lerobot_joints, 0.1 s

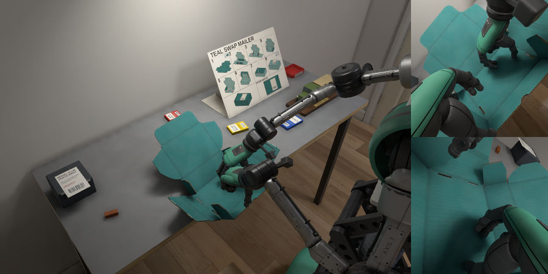R joints 63 10 -94 70 50 -38 24, 486 113 17, 0 0 -100, 65 76 0, 48, tips 14 14 124, 24 77 125, 6 76 125, -10 41 61, -21 40 55. L joints -9 33 1 126 38 -74 -6, 393 238 112, -1 1 -100, -91 42 2, 66, tips 15 -6 124, 24 -87 126, 6 -88 125, -10 -40 66, -21 -39 60. Torso joints 342. Base. Camera 85 839 919, 44 -61 -65, -81 -59 0
{"right_j1.pos": 63.1, "right_j2.pos": 10.3, "right_j3.pos": -93.9, "right_j4.pos": 70.2, "right_j5.pos": 50.5, "right_j6.pos": -37.6, "right_j7.pos": 24.0, "right_grip.pos": 50, "right_thumb_x.pos": 14.2, "right_thumb_y.pos": 14.1, "right_thumb_z.pos": 124.1, "right_index_x.pos": 24.0, "right_index_y.pos": 77.4, "right_index_z.pos": 124.9, "right_middle_x.pos": 6.2, "right_middle_y.pos": 76.1, "right_middle_z.pos": 124.5, "right_ring_x.pos": -9.6, "right_ring_y.pos": 41.2, "right_ring_z.pos": 61.3, "right_little_x.pos": -21.3, "right_little_y.pos": 40.0, "right_little_z.pos": 55.4, "left_j1.pos": -8.5, "left_j2.pos": 32.8, "left_j3.pos": 1.3, "left_j4.pos": 125.8, "left_j5.pos": 38.5, "left_j6.pos": -74.1, "left_j7.pos": -6.2, "left_grip.pos": 69, "left_thumb_x.pos": 15.2, "left_thumb_y.pos": -6.1, "left_thumb_z.pos": 124.3, "left_index_x.pos": 23.8, "left_index_y.pos": -87.3, "left_index_z.pos": 125.7, "left_middle_x.pos": 6.3, "left_middle_y.pos": -87.7, "left_middle_z.pos": 125.2, "left_ring_x.pos": -9.7, "left_ring_y.pos": -39.9, "left_ring_z.pos": 66.2, "left_little_x.pos": -21.2, "left_little_y.pos": -38.6, "left_little_z.pos": 59.6, "t1.pos": 342.3, "forward.pos": 0.0, "left.pos": 0.0, "turn_left.pos": 0.0}

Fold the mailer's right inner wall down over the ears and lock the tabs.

{"right_j1.pos": 61.9, "right_j2.pos": 9.9, "right_j3.pos": -94.4, "right_j4.pos": 68.6, "right_j5.pos": 49.5, "right_j6.pos": -36.0, "right_j7.pos": 24.0, "right_grip.pos": 33, "right_thumb_x.pos": 15.2, "right_thumb_y.pos": 20.6, "right_thumb_z.pos": 124.1, "right_index_x.pos": 23.8, "right_index_y.pos": 76.2, "right_index_z.pos": 124.9, "right_middle_x.pos": 6.2, "right_middle_y.pos": 76.4, "right_middle_z.pos": 124.6, "right_ring_x.pos": -9.7, "right_ring_y.pos": 41.3, "right_ring_z.pos": 61.0, "right_little_x.pos": -20.7, "right_little_y.pos": 40.0, "right_little_z.pos": 55.3, "left_j1.pos": -8.8, "left_j2.pos": 30.6, "left_j3.pos": -2.7, "left_j4.pos": 122.4, "left_j5.pos": 33.6, "left_j6.pos": -70.3, "left_j7.pos": -5.3, "left_grip.pos": 69, "left_thumb_x.pos": 15.1, "left_thumb_y.pos": -6.7, "left_thumb_z.pos": 124.2, "left_index_x.pos": 23.8, "left_index_y.pos": -87.5, "left_index_z.pos": 125.7, "left_middle_x.pos": 6.3, "left_middle_y.pos": -87.6, "left_middle_z.pos": 125.3, "left_ring_x.pos": -9.8, "left_ring_y.pos": -40.1, "left_ring_z.pos": 65.5, "left_little_x.pos": -21.0, "left_little_y.pos": -38.6, "left_little_z.pos": 59.4, "t1.pos": 341.7, "forward.pos": -0.1, "left.pos": 0.0, "turn_left.pos": 0.0}
